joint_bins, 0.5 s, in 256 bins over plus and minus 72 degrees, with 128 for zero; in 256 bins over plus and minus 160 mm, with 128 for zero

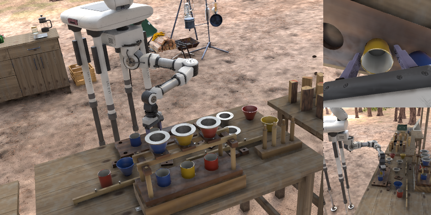R joints -35 83 99 120 -80 -85 -96, 615 -176 47, 0 0 -100, 19 -98 0, 76. Torso joints 654. Base. Camera 1969 -1061 1010, -73 52 -45, 62 78 -12

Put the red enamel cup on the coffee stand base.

128 132 124 130 123 126 127 177 127 128 128 128
